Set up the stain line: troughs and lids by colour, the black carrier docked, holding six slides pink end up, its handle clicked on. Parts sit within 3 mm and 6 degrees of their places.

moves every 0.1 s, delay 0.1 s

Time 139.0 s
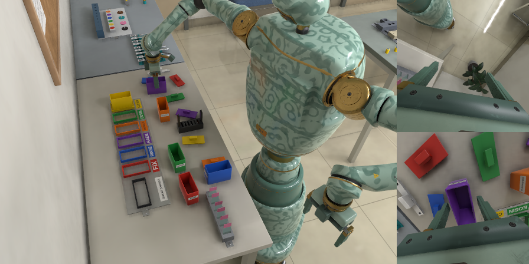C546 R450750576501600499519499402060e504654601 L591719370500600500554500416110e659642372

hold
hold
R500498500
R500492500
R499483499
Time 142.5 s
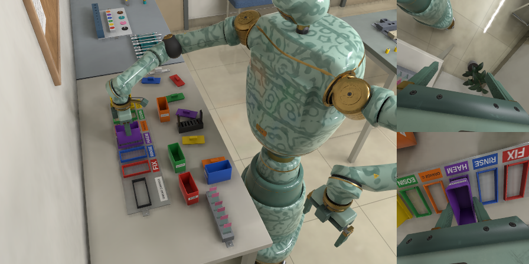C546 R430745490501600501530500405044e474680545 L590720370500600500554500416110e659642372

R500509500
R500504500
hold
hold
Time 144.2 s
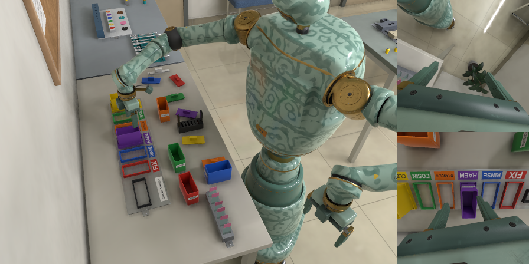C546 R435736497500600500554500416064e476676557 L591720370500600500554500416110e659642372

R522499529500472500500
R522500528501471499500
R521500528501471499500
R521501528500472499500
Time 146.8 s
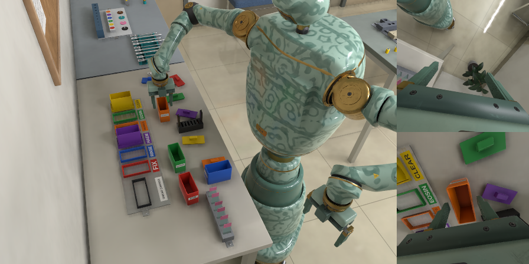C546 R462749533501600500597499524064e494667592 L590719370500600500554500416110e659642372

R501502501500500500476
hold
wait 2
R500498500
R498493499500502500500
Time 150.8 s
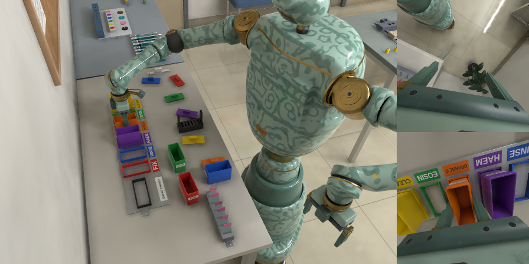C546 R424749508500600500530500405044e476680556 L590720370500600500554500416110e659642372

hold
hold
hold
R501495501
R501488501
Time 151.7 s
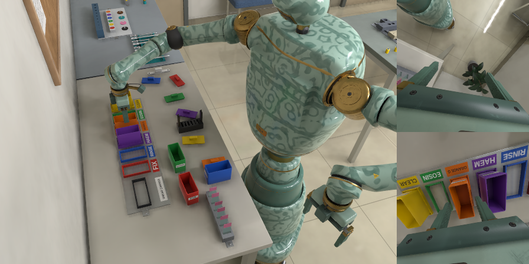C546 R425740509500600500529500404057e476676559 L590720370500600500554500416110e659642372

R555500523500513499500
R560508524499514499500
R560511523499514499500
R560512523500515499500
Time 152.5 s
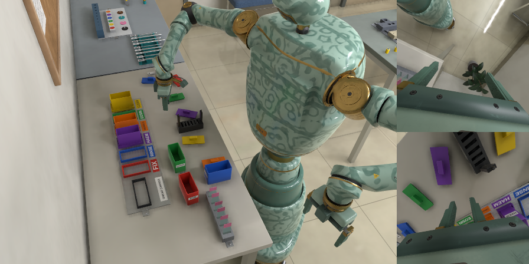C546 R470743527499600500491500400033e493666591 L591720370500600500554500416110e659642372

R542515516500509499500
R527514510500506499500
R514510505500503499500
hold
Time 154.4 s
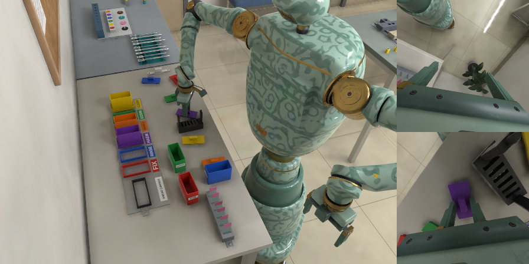C546 R488758534501600500476500403032e498666595 L590719370500600500554500416110e659642372

hold
hold
R500498500
R499492500
R498484499
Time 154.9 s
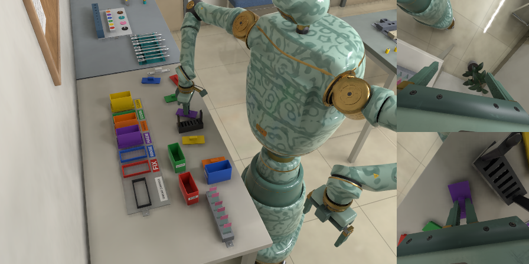C546 R488758534500600500476500403013e498666595 L591720370500600500554500416110e659642372

R496472497500499500500
R491461493500497500500
R482456486500495500500
R472458479500492499500
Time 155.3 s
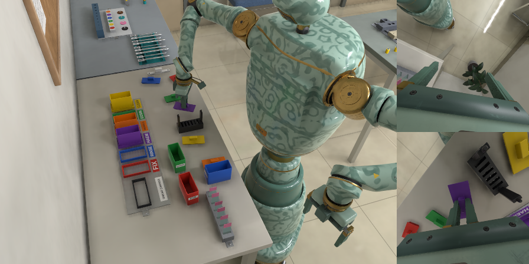C546 R485745532500600500478500402013e499661597 L591719370500600500554500416110e659642372

R462467472500490499500
R457478467500488500500e473516472
R453487464500487501500
R452492464500487501500
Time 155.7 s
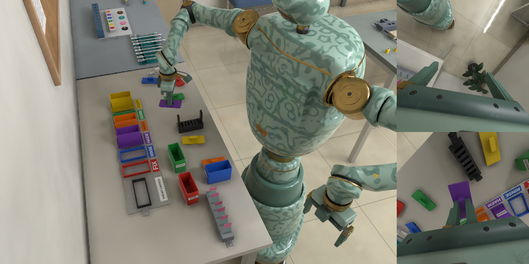C546 R469733520501600500494500400013e492665589 L590720370500600500554500416110e659642372

R453496464500487500500
R452497464500487501500
R452499464500487501500
R453501465500487501500
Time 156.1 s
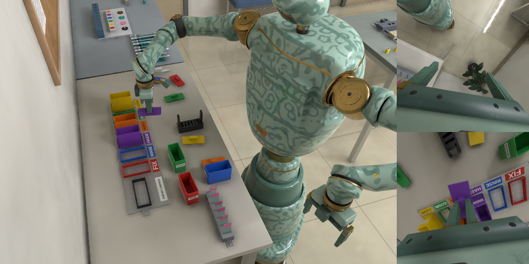C546 R449731504501600500513500401013e480672572 L590719370500600500554500416110e659642372

R456505467500488501500
R463509472499490502500
R475512482499493502500
R487512491
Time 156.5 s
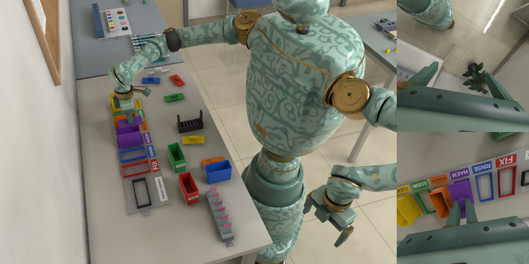C546 R433733492501600500528500404013e474676551 L590720370500600500554500416110e659642372

R495509498500499501500
hold
hold
hold
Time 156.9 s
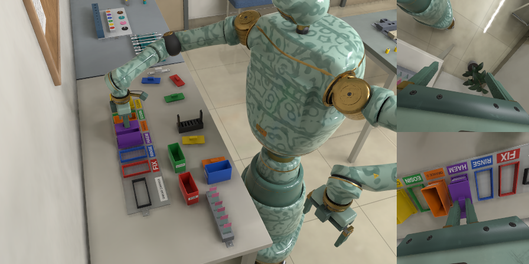C546 R430736490500600500531500405013e474678547 L590720370500600500554500416110e659642372

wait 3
R500502501
R500505501500501500500
R500510501
R500512500
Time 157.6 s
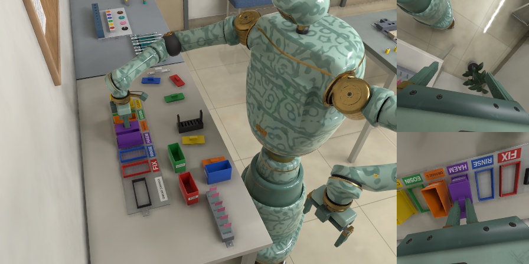C546 R430737490500600500530500405013e474678547 L591720370500600500554500416110e659642372

R501511500
R501508500
hold
hold
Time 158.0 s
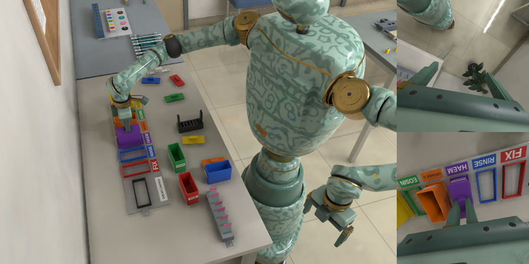C546 R430742490500600500530500405013e474680546 L590720370500600500554500416110e659642372

hold
R500501500500500500511
hold
hold
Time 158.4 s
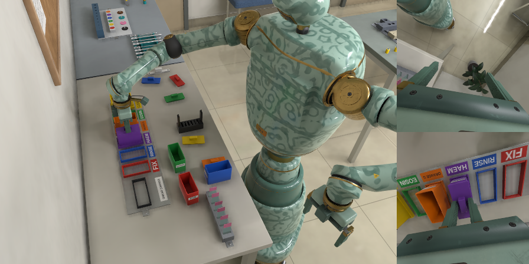C546 R430742490500600500530500405024e474680546 L591720370500600500554500416110e659642372

hold
R500499501
R500493500
R502486498500499500540
R511480488500492500500
R523479477500483500500
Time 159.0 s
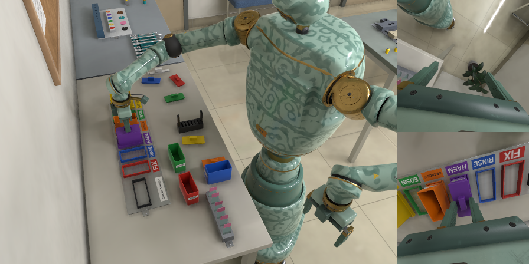C546 R430740490500600500530500405044e474679547 L590720370500600500554500416110e659642372

R531484468500476500500
R536492462501472500500
R538498461501471500500
R539501460500471500500
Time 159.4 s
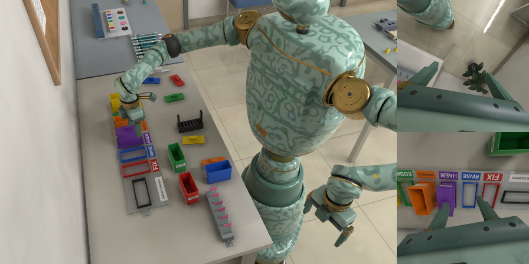C546 R442733478500600501558501419064e473678542 L591720370500600500554500416110e659642372

R539502460500471499500
R538503460500471499500
R538503461500472500500
R539503461500471500500
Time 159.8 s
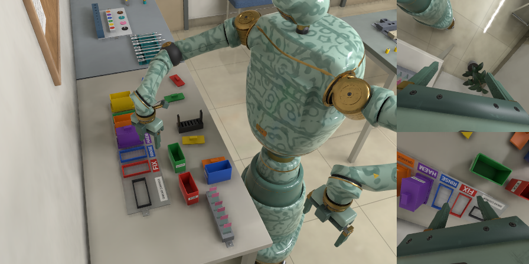C546 R458734461500600501587500450064e474681531 L591719370500600500554500416110e659642372

R538502461500471500500
R538503460500471500500
R538504460500472499500
R538504461500472499500e518509462
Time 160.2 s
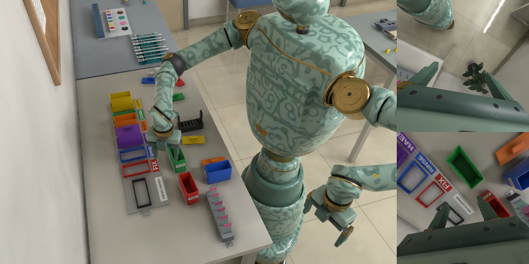C546 R474735444500600501600501491064e478683516 L591720370500600500554500416110e659642372

R535506464499473500500
R531508468499476500500
R522509478500483500500
R513508487500491500500
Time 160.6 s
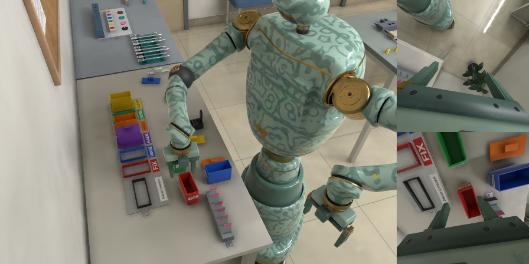C546 R489738429500600501596500529064e486687501 L591720370500600500554500416110e659642372

R505506495499496500500
R502502499
hold
hold
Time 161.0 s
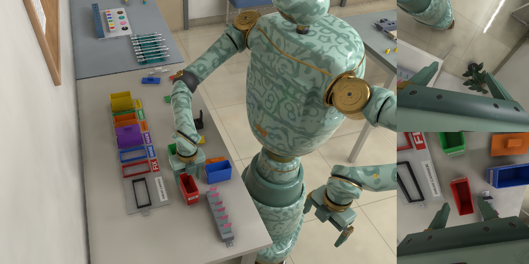C546 R493741425500600501592499538064e489688497 L591720370500600500554500416110e659642372

hold
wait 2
R501504501
R501508501500501500500
R501515501
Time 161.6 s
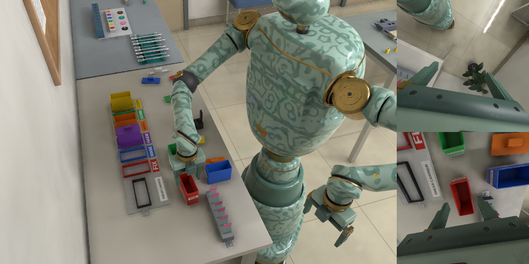C546 R493742426500600501593500538064e489689497 L591720370500600500554500416110e659642372

R500519501
R500518501
R500511500
R501505500
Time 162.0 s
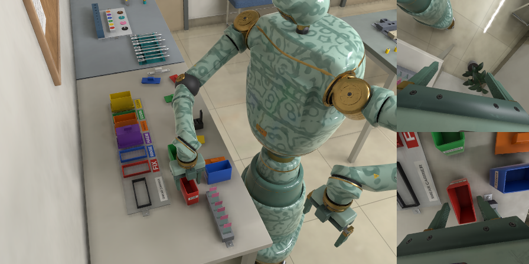C546 R493749426500600501593499537064e490692498 L591720370500600500554500416110e659642372

R501502501500500501476
R500500501
hold
hold
R500498500
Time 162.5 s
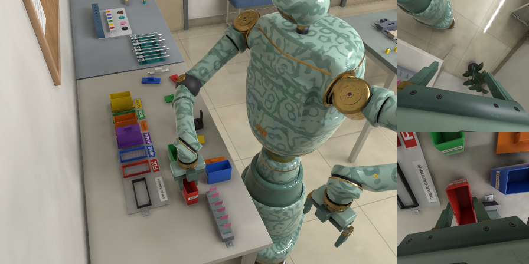C546 R493750426500600501593500537044e491693498 L591720370500600500554500416110e659642372

R500492500
R499482501500501500500
R494468504500506500500
R488457507500512499500
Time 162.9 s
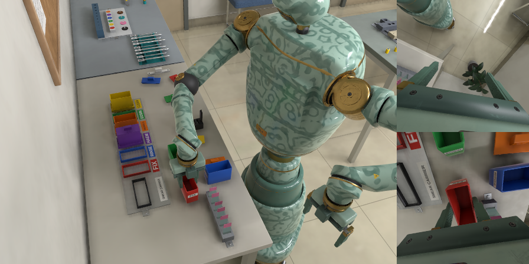C546 R492745426499600501593500536044e490691498 L591720370500600500554500416110e659642372

R479458512500520499500
R471466516500527500500
R467478518500530500500
R467487518500530500500
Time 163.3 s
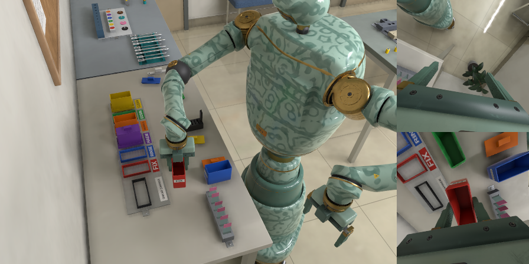C546 R483729431500600500600500505044e482681502 L591720370500600500554500416110e659642372

R468495518500530500500
R468499518500531500500
R467502518500531500500e495500515
R467503518500530500500e496500514
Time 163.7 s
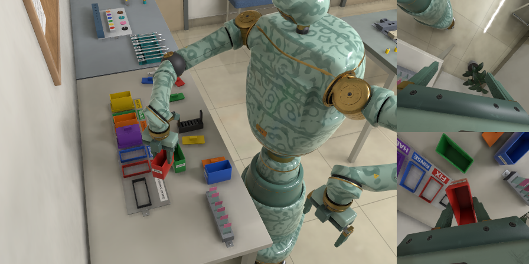C546 R469728439500600500592500461044e477677509 L591720370500600500554500416110e659642372

R467505519500530500500
R468506518500530501500
R468509518500530501500
R468512518500529500500
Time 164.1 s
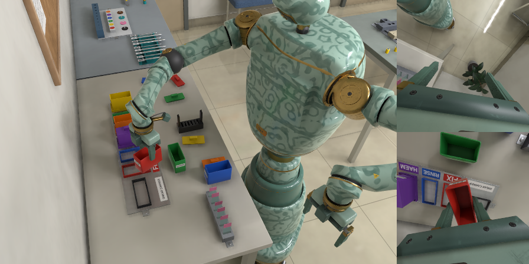C546 R455730446500600501566500425044e476677514 L590720370500600500554500416110e659642372

R469518517500528500500
R474523515500525501500
R483522510500516501500
R492518505500507501500
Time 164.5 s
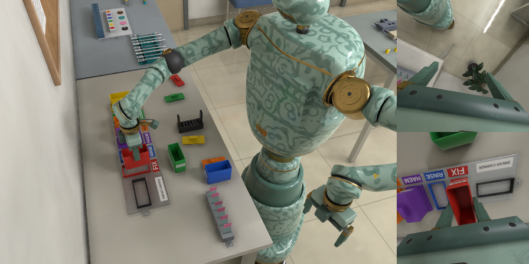C546 R443738453500600501533501406044e476678516 L590720370500600500554500416110e659642372

R498510501
hold
R501500500500500500500
hold
hold
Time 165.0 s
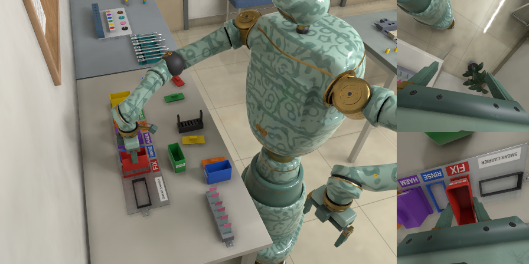C546 R442742453500600501530501405044e477680516 L591720370500600500554500416110e659642372

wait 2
R500501500500501499500
R500505499
R500510499
R500513499
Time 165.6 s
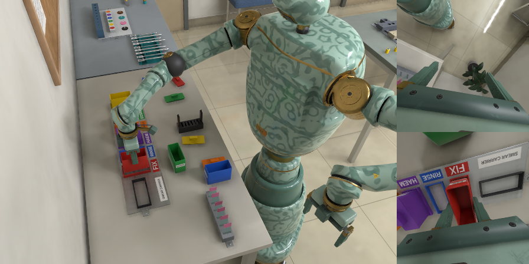C546 R442744453501600501529501404044e477680515 L590720370500600500554500416110e659642372

R500511500
R500507501
R500503501
hold
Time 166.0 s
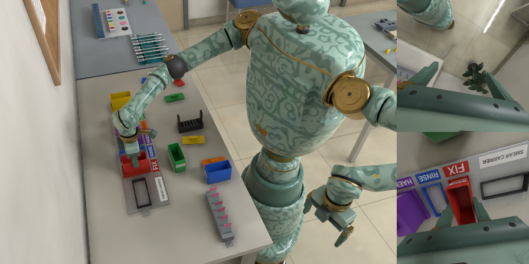C546 R441748453501600501529501404044e478682514 L590720370500600500554500416110e659642372

hold
R501500500500501500513
hold
hold
hold
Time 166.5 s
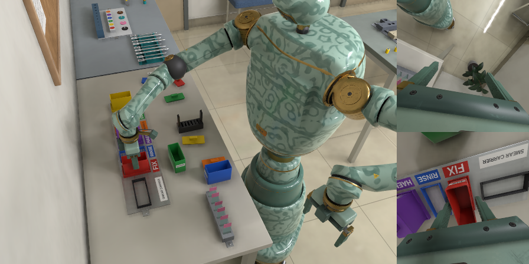C546 R442748453501600501528501404057e478683513 L591720370500600500554500416110e659642372

R500498500
R500492500
R501484500
R505473501
R514467502500500500476
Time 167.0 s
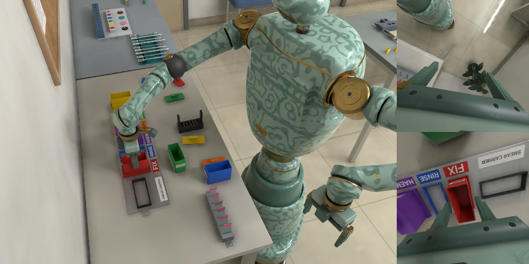C546 R442745453501600501529501404057e477681514 L590720370500600500554500416110e659642372

R533473504
R552486505500501499500
R561496506500502499500
R564500507500502499500
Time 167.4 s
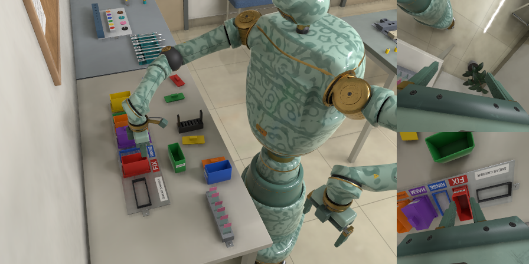C546 R454735454500600500528500404033e474679523 L590720370500600500554500416110e659642372

R565502507500502499500
R565503507500502499500
R564503507501502499500
R564505506501502499500
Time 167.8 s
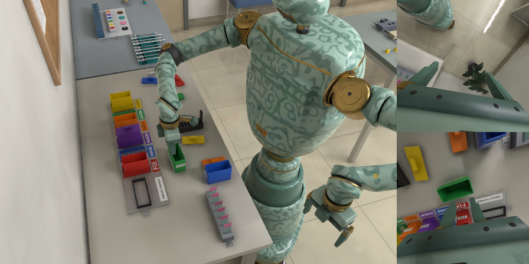C546 R480735457500600500525500403033e474680529 L591720370500600500554500416110e659642372

R564509506500502499500
R562514506e507514487
R552523506500501499500e511522487
R540530505
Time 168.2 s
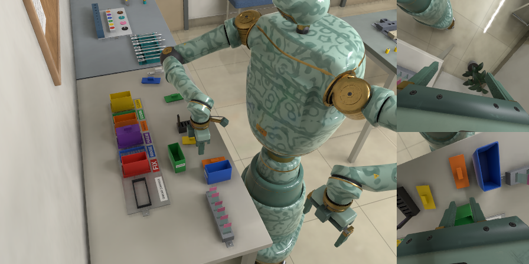C546 R506739460500600500523500403033e475683525 L591720370500600500554500416110e659642372

R524528503500501499500
R510520501
R503511500
R501503500500500500500
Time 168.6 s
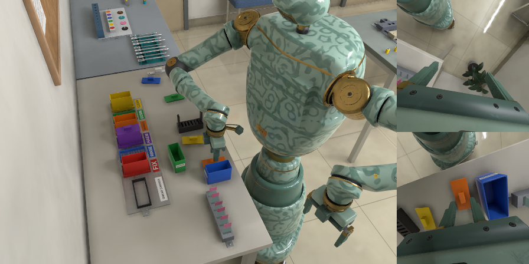C546 R517750461500600500522500402033e480691523 L591720370500600500554500416110e659642372

hold
hold
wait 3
R499507502
R499514503500499500500
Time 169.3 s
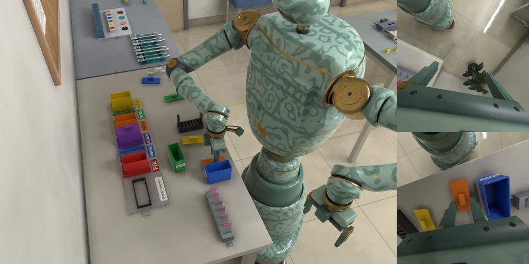C546 R517751461500600500522500402033e480692523 L591720370500600500554500416110e659642372

R500518503
R500516501
R500510501
R500504500500500500476
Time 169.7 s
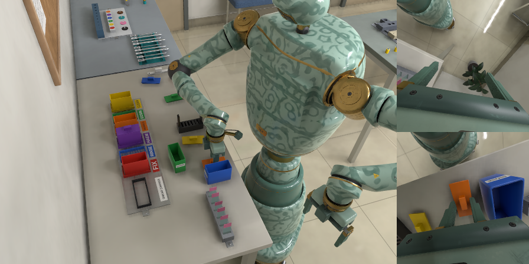C546 R517756462501600500522500403033e482695525 L591720370500600500554500416110e659642372

hold
hold
hold
R500498500
R500492501
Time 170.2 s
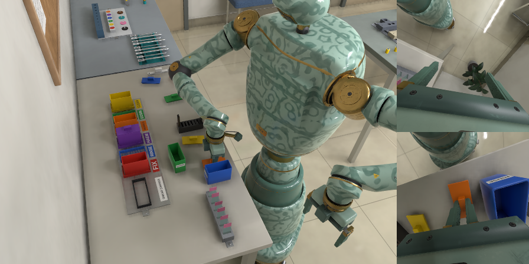C546 R517758462501600501522500403013e482696525 L591720370500600500554500416110e659642372

R498484501
R492471504
R484461508
R471459515500499500500e484472521
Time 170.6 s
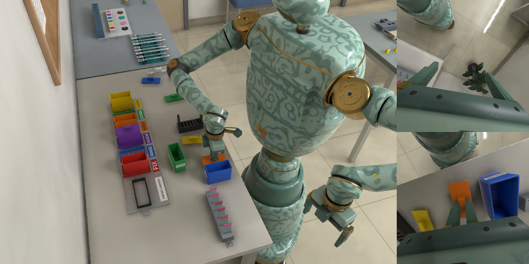C546 R516752463500600500522500403013e480692525 L591720370500600500554500416110e659642372

R459464521
R452475526500499500500
R447483527501499500500
R445489528501498500500
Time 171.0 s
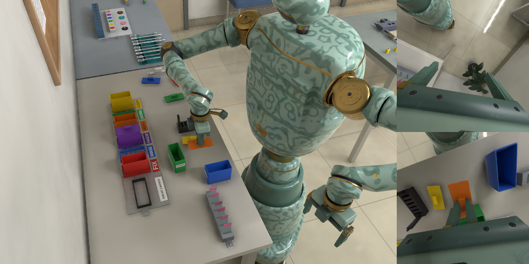C546 R500737470501600500524500403013e474681538 L590720370500600500554500416110e659642372

R445492528
R445494529500499501500
R445494529500499501500
R445493529500499501500
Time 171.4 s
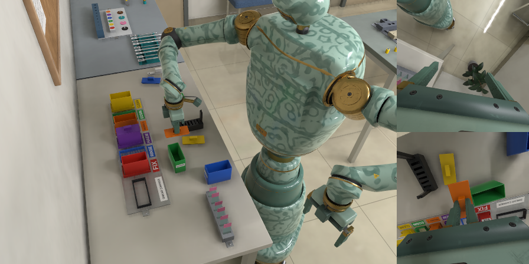C546 R477734482501600500526500403013e474675554 L591720370500600500554500416110e659642372

R445493529500499501500
R445493529500498501500
R445494528
R445496528
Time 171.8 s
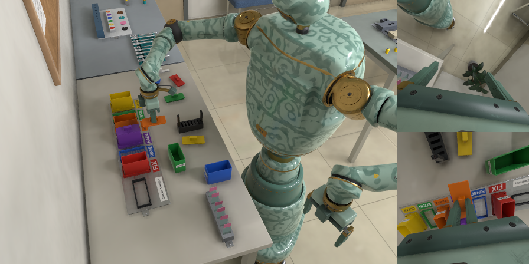C546 R454731493501600500528500404013e476672562 L591720370500600500554500416110e659642372

R446499528501499501500
R450505526501498501500
R458511521
R473515513500499501500
